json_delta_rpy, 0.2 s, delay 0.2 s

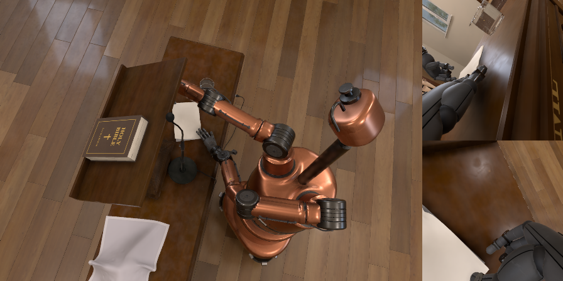R 256 -693 803, -47 32 -82, 75 -34 -56, 19, tips 12 17 104, 13 61 105, 5 37 62, -8 34 56. L 189 -428 725, 7 -28 -96, 5 96 -28, 25, tips 47 -87 62, 23 -121 81, 4 -129 85, -15 -122 81. Camera 637 95 2467, -25 -28 -93, -85 53 7

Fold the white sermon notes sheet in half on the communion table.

{"right": {"position": {"x": -7.7, "y": 5.6, "z": -3.0}, "rotation": {"roll": 0.6, "pitch": 0.9, "yaw": -0.1}}, "left": {"grip": 0.13}}
